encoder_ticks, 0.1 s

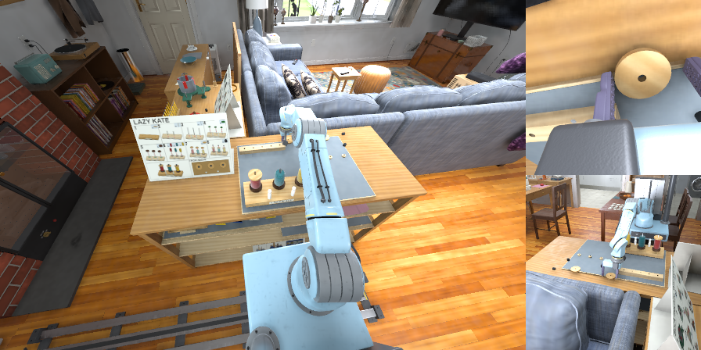R joints 10 72 6 48 -21 57 -18, 793 -92 27, 21 -1 -98, -3 -100 0, 72. Torso joints 536. Base. Head -10 52. Camera 14 171 716, 61 -11 -79, -18 -98 0
2157,2862,2117,2591,1804,2701,1842,72,536,0,0,2048,1933,2638

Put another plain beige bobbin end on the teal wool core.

2158,2861,2118,2591,1804,2701,1841,48,536,0,0,2048,1933,2638
